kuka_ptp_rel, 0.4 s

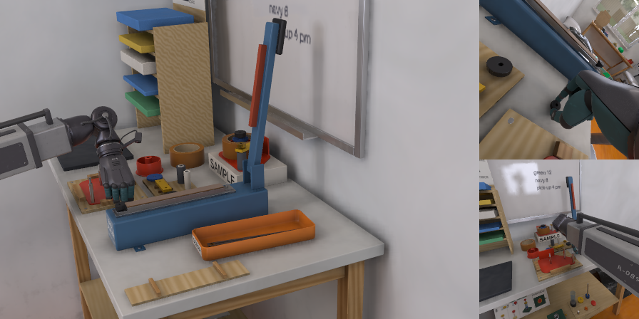R joints 16 97 63 -37 -100 92, 536 -260 797, 0 0 -100, -41 -91 0, 1, tips 15 32 122, 16 64 122, 7 33 78, -8 29 71, -16 30 62. Torso joints 434. Base. Camera -313 -1432 1444, 69 63 -35, 66 -75 -4

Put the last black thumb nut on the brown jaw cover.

PTP_REL {A1 0.06, A2 3.89, A3 6.3, A4 -0.48, A5 -3.05, A6 -2.46}
GRIP(0.0)
SET_middle({middle_x 0.1, middle_y -0.8, middle_z -3.6})
SET_ring({ring_x 0.2, ring_y -1.0, ring_z -3.3})
SET_little({little_x -0.8, little_y 0.2, little_z -1.6})
